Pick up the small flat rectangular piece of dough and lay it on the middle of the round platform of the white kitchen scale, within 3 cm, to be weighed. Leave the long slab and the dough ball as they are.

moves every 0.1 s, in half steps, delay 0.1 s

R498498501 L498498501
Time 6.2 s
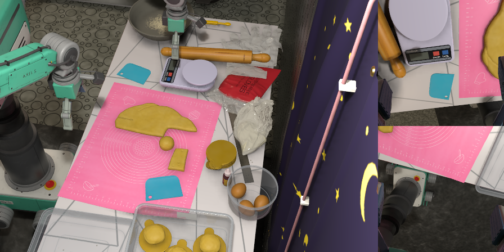C552 R422763469500600500487500401116e371687405 L491787560500600500487500401116e419693583

B503497494
B511488479
R499498498 B519478462
B522473455
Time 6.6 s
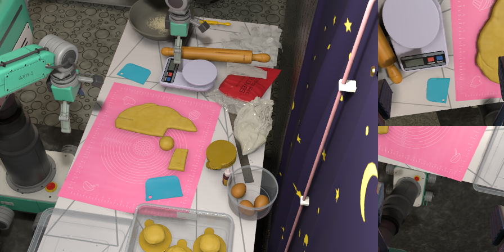C552 R422763462500600499481499402116e367687398 L497788547500600499481499402116e426693572

B521474458
B515483471
hold
hold
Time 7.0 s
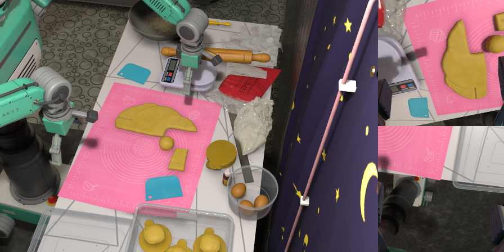C552 R421764440500600502473502404116e361687387 L502787519500600502472502404116e435693555

hold
L502500515
hold
hold
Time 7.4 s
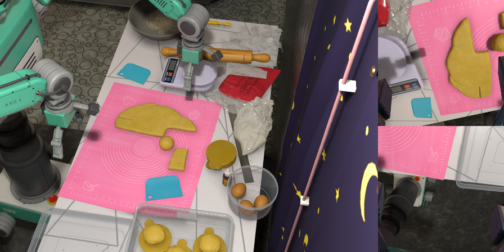C552 R422763446500600500473500404116e362687389 L503788525500600500473500404116e435693558

hold
hold
hold
hold
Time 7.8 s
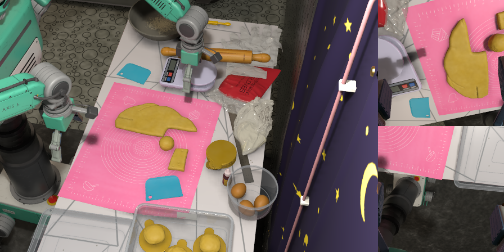C552 R421763444500600500473500404116e361687388 L503787523500600500473500404116e435693556

L496504493500510500496 B500500500
L492510479500522500489
L488516463500536500500
L484520453500546500481
